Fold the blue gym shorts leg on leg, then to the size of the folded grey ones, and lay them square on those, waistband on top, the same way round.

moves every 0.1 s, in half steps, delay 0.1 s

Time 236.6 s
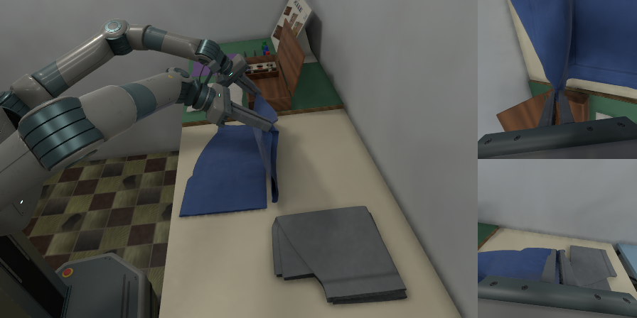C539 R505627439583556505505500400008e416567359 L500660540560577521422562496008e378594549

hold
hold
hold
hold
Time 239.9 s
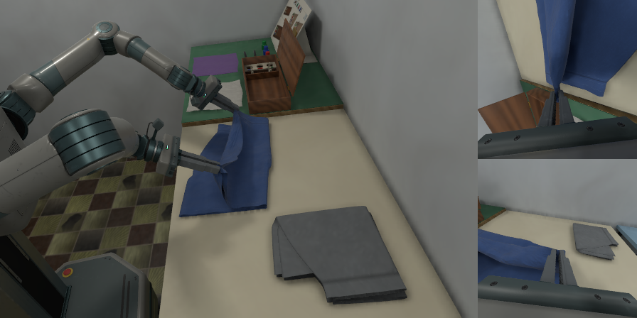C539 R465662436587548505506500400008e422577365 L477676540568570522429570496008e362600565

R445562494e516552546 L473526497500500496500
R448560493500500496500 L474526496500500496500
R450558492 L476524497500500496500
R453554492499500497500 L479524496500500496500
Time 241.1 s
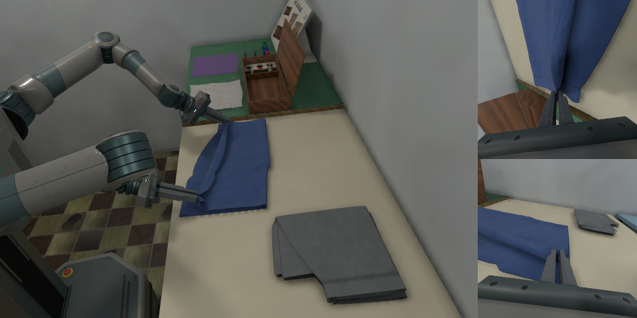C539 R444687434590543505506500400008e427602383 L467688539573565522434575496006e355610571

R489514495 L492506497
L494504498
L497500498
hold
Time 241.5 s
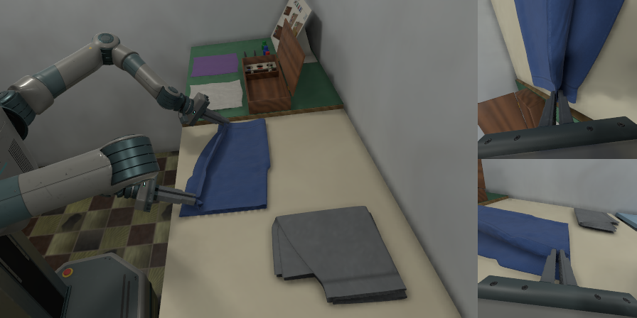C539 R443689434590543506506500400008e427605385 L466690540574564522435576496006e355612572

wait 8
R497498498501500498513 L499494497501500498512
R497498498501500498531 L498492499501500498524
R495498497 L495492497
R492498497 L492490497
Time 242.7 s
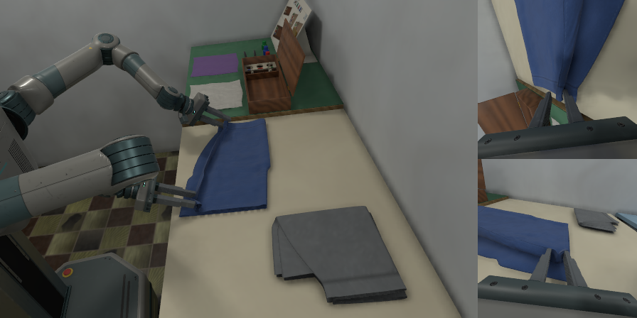C539 R443689433591542506506501400040e427606385 L466690539574564522435576496030e354612572

R485498498 L488488497
R478494498500500500503e496500514 L482488498500500500505
R472490496499500502500 L476486497
R466486498 L472484496e487488506
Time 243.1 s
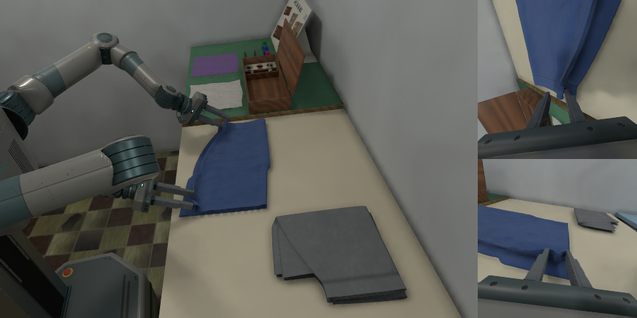C539 R441689433590542506506501400042e427606386 L465688539574564522436576496035e353612573

R463482495498500506500 L469478497501500503500e484484507
R460478496499500509500 L467474496500500504505e480482509
R461472494499502513500 L464470496500500507500e482476505
R461466494499502516504 L463466495501500510500e483468504
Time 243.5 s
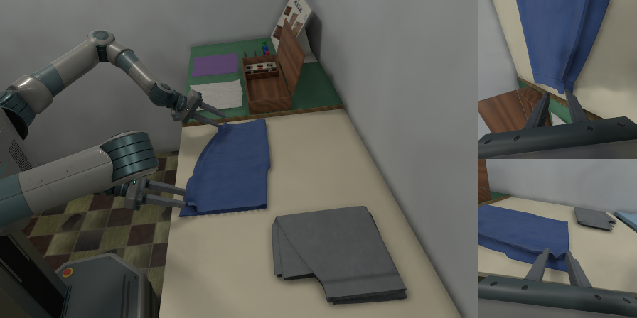C539 R434687433589545506506500400042e426604388 L460685539573564522435576496040e349609574

R464462497499500516500 L464462497500500514500e485464502
R467458496498500518500 L465458495499500516505e486462500
R472454496498500518500 L470456495498500518500
R476452497500500519500 L472456496498500518500
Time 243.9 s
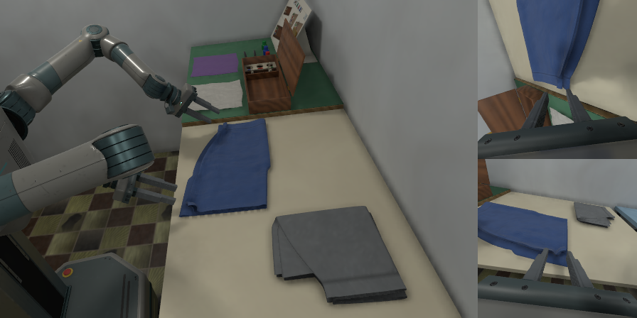C539 R428681433584554505506500400046e426598385 L454679539569570521429571496045e346604575

R481452497500500519500 L474458496499500516500
R485454498499500516504 L479460496499500516505
R489460498499500513500e492456464 L483466497500500514500
R492466497500500512500e490466470 L488470497500500512500
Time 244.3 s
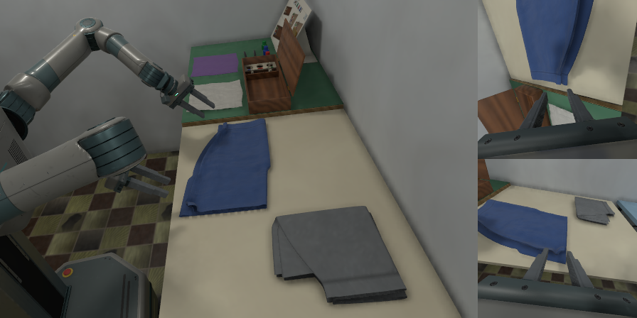C539 R425672432578563504506500400046e425589377 L449672538561576521423563496050e344597575

R494478498e494478480 L489480498
hold
R498496499 L497496498
hold
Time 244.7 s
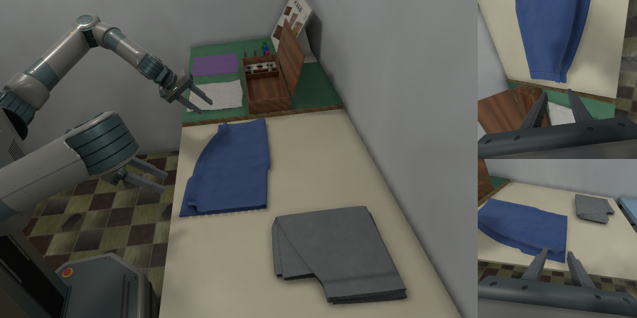C539 R424668432574567504506500400050e424584374 L448669538557579521419559496050e343594574

hold
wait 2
R508500503500500500508 L506498494497496501506
R517502506500500500516 L515500488493490503513
R529504511 L522502483490484505500
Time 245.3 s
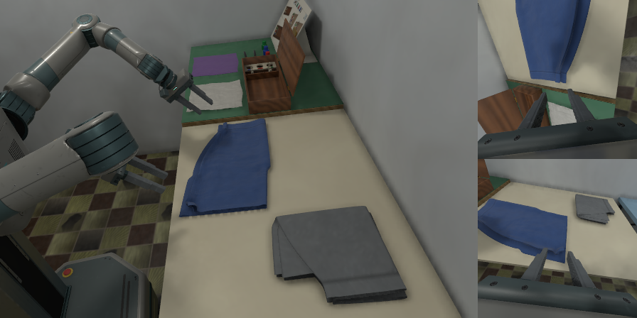C539 R424668433574567504506500400054e424584374 L448669538557580521419559495056e344594574

R534504514500500500508 L526504481487482506506
R539506517 L530506479484478507500
R540506518500500500508e504506490 L533506478482476505507e549494472
R542508519e505508489 L534508476480474506500e551496471
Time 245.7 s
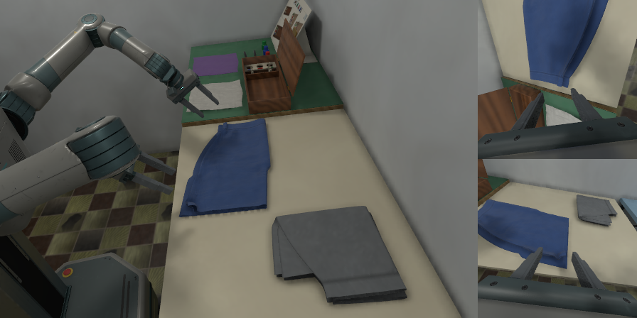C539 R430669435574567504505500400074e424586372 L452670535552583520419555482069e350593570

R545508519501500503509e505510489 L534510476479472508507e551500468
R545512519e506514490 L531512477476468508500e550506470
R545514519501500503508e505516492 L531514477476468508506e550510470
R543516518e506518494 L531516477474466507500e546514472
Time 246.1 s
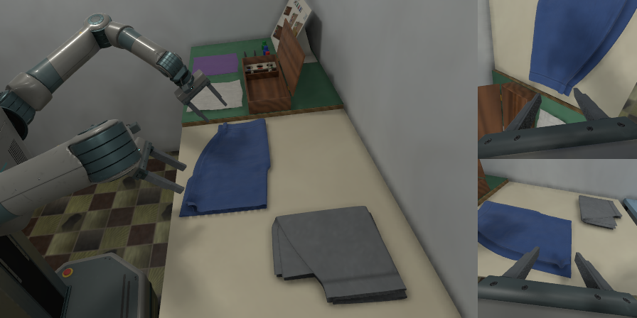C539 R438671439573568503505499400091e425587371 L459672532545588517421548461083e359593565

R542518517502500501508e506522499 L527520479474466507507
R538520515 L526520481474466507500
R535522512502498501509 L522524483476466508507
R530522512 L520524484476466508500
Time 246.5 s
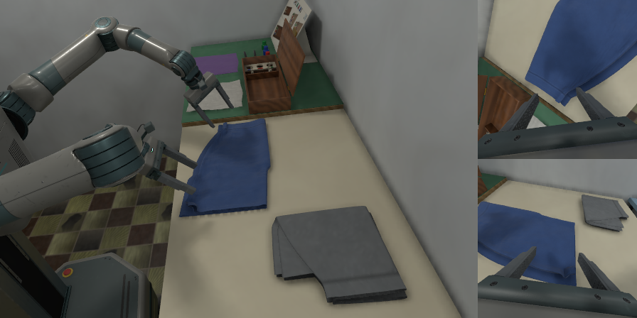C539 R446675442573569503505500400107e426590370 L464676528537592511429536439096e366595561

R527524510499500502508 L516526486476468508506
R522526509 L513526487474468507500
R517526506 L508528491476470508500
R514528504502500501500 L507528493477472507500
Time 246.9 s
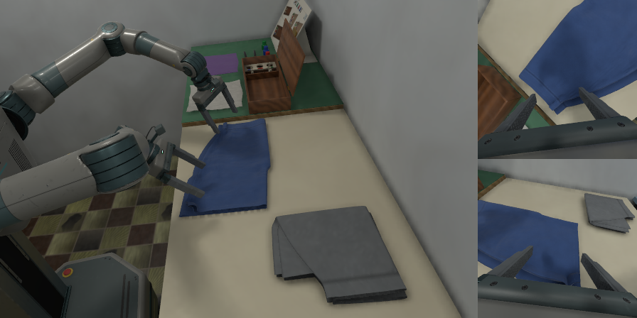C539 R451679445572569503505499400124e427594371 L467681526530595504442521421109e371599558

R511528502e506518499 L505528492480474506500
R507526500502500501500 L503528492482476505500
R503526502 L502526494485478505500
R500526500 L499522497488482504500
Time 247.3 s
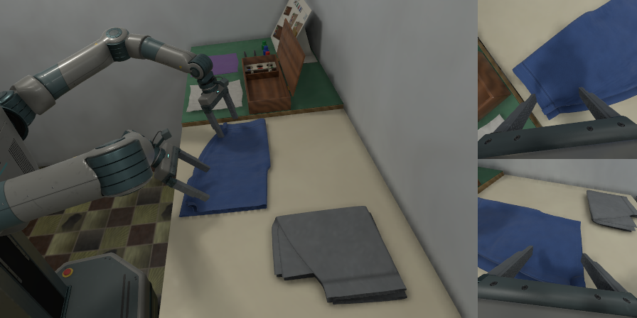C539 R454684445572570504505500400124e428597372 L469686525526597496455508411109e373604557

R498524499 L498520496489486503500
R498520499499500502500 L498516496
R497516498 L497514498497496501500
R492514497 L494512498
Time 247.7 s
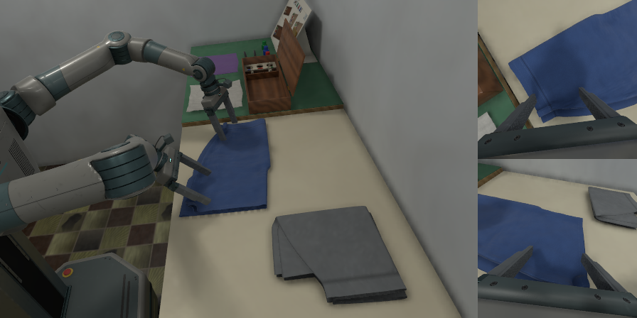C539 R454689446571570503505499400124e429601373 L469691525524597491464500407109e373608558

R488514497 L489512498
R481510497 L483508497500500500500
R475506498 L478506498
R471502498 L473502497
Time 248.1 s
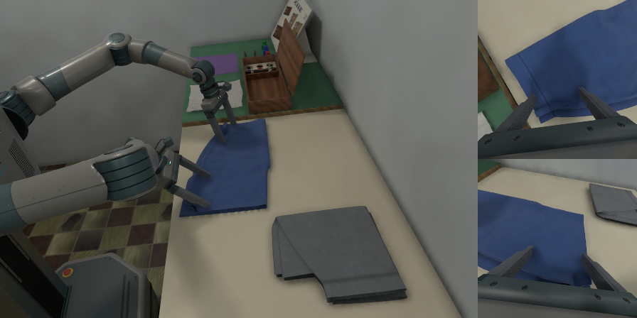C539 R452692446571571503505499400124e429603373 L467693525524597491464500407109e372608558

R467500496e500498507 L472498496
R467498496 L472496496
R467498496 L472496496e490494508
R467498496 L472498496e486496510
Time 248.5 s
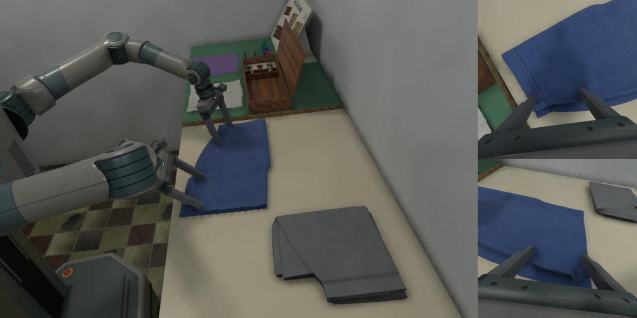C539 R447692445571571503505499400124e429603375 L463693525524597491464500407109e369608561

R467498496 L472498496e487492509
R467498496 L472498496e486498510
R467500496 L472498496e490498508
R469500497 L473500497
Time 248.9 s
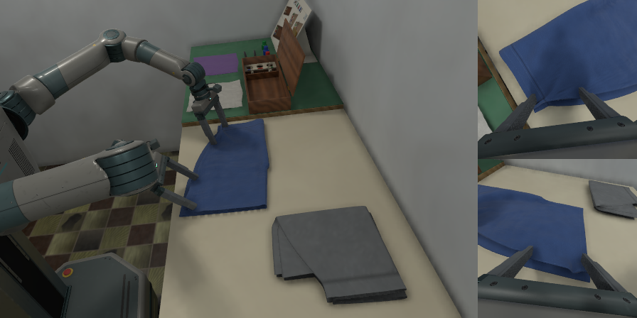C539 R441692445571571503505499400124e428603377 L458693524524597491464500407109e366606563

R472500496 L476500497
R481500497 L483500497
L489498498
hold
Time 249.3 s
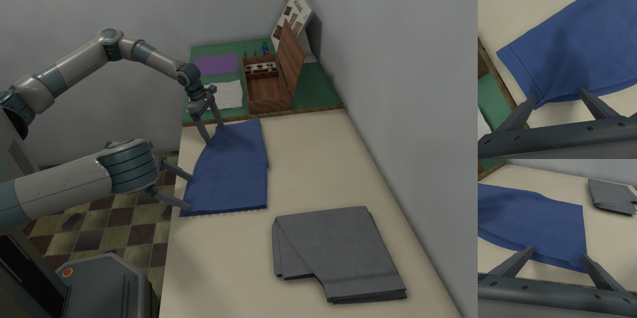C539 R437692445571571503505499400124e428604379 L455694524524597491464500407109e364606565

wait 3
R499500497 L499500497
R499502497
L499502497
R498504499 L498502499
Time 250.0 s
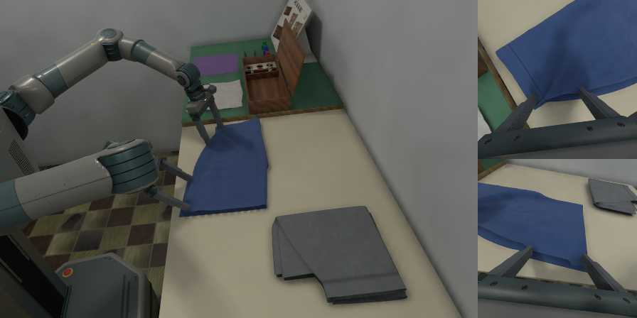C539 R436693445571571503505499400124e428605380 L454694524524597491464500407109e363606565

L497502498
R498504499 L497502498
hold
R499504497
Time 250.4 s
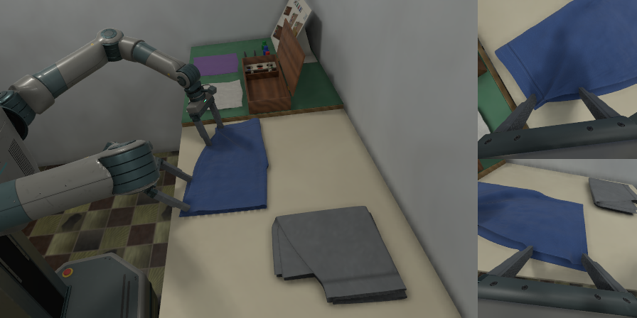C539 R436694445571571503505499400124e428605380 L454694524524597491464500407109e363606565

hold
R497504498 L498500499
hold
R498502499
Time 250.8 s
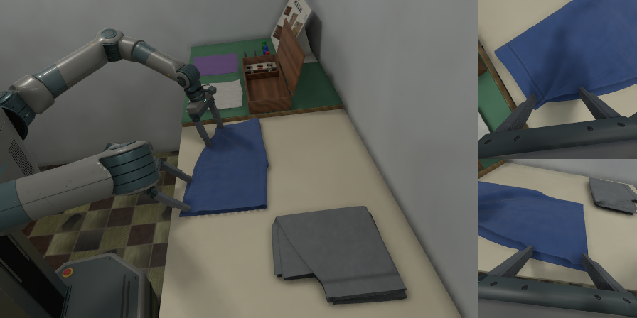C539 R436694445571570503505499400124e428606380 L454695524524597491464500407109e363606565

hold
hold
R498490499 L499488497
R498478499 L499476497
R498464499 L501462498
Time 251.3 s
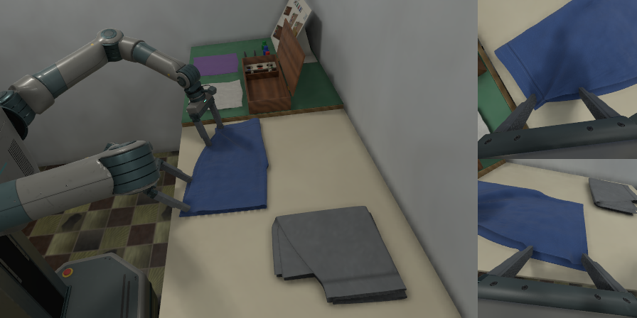C539 R436694445571570503505499400124e428605380 L454694524524597491464500407109e363606565

R498456499502500501494 L504452498500498500496
R499448502502498504500e496460481 L508444498499494502500
R500444504502500508490 L514440500501490503494
R503440507501500513500 L520440498501486506500
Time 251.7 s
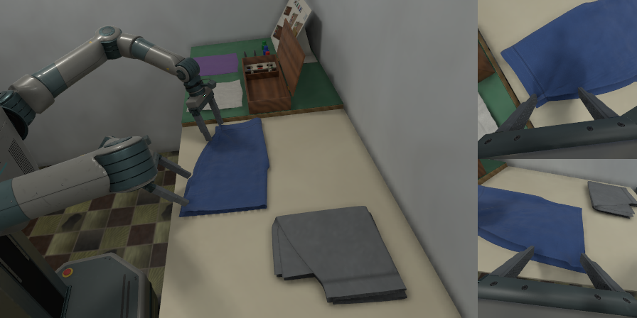C539 R436687445570571503506499400118e428601378 L455687524524597491465500406105e363603565

R503440511499500516492 L523438498501482506494
R504440512500500519500 L528438496501480506500
R504442517500500519492 L529440495501478506495
R506446520500500519500e492464479 L533444492501476506500
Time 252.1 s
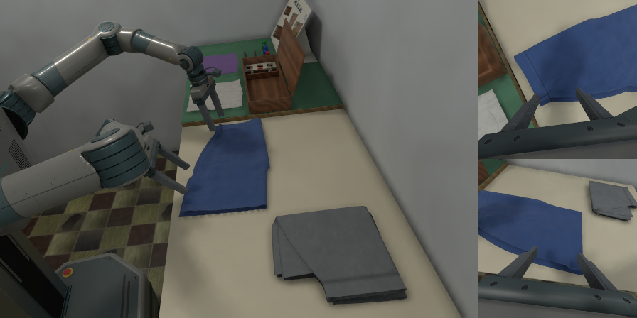C539 R437677447564577503505500400103e427593373 L459677524521597493475499403093e367599561

R508450521502500520491 L531448491503474507494
R509454523501500522500 L531454491503476507500
R509460523501500522492 L529458488503476507494
R509468523500500519500 L526466488501478506500
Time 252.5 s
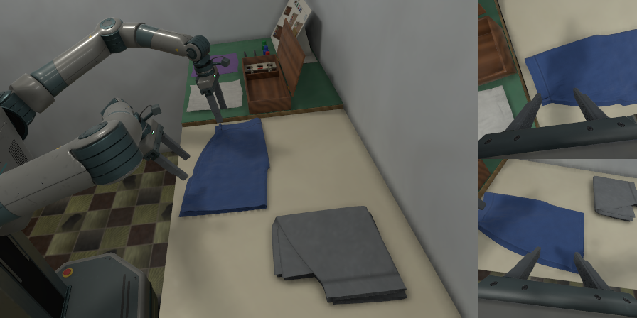C539 R439668451554584503505501400086e425587370 L465668523518598497490499401082e373594554

R509474523499498516492 L522472488501480506494
R509480520500498512500 L516480489501484506500e529488462
R509484515501500510500 L513484487501488503500
R506490509 L506488490502492501500
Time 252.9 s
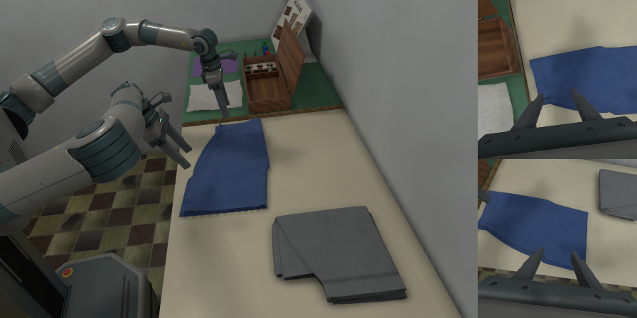C539 R440664455544590503506501400070e425586371 L469663522514599500502499400070e378591548

hold
L498496499
hold
hold
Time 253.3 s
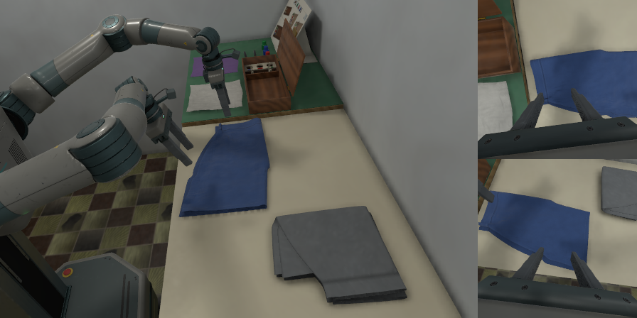C539 R441663457542591503505501400070e425586372 L470662521514599501505500400070e379590545

R498498496
L498498496
R496498495 L496498495 B501501500
R494498491 L493498493 B503502500
